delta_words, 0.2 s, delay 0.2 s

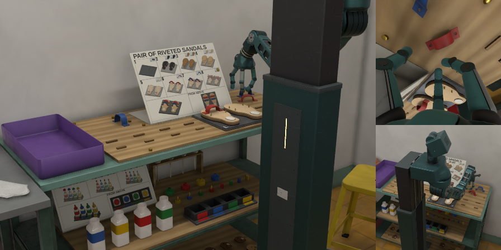R 244 555 2138, 0 100 -1, 67 -1 -74, 50, tips 0 -67 152, 14 8 153, -14 8 153. Base. Camera 636, 0 32 95, 100 1 0

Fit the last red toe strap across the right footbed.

R left 7 down 1 away 33 tipaway 1 cw 5t500500500i500500500m499500500 B500500500
